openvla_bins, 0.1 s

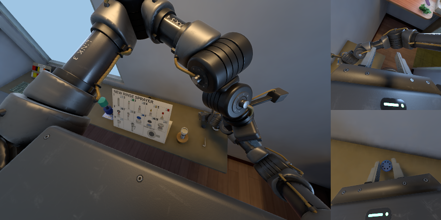R 286 26 857, -8 -20 98, 99 -10 6, 31. L 277 75 349, 70 49 52, -13 80 -58, 54. Camera 1605, 0 -58 -81

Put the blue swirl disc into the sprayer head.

122 128 110 128 125 125 67 128 119 126 128 125 124 126
